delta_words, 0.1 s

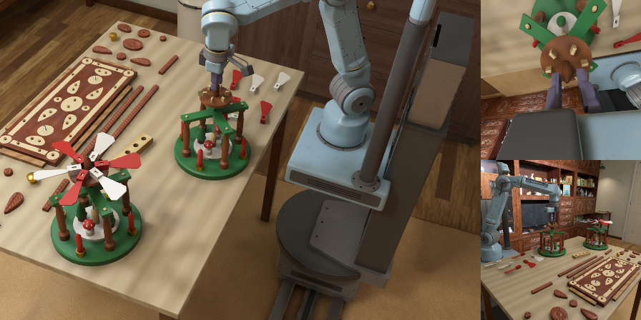R 3 908 1226, 0 100 0, 34 0 94, 22. Base. Camera 1163, 5 69 72, 100 -8 0

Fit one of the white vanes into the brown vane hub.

R left 1 up 17 away 6 tipaway 0 B500500500
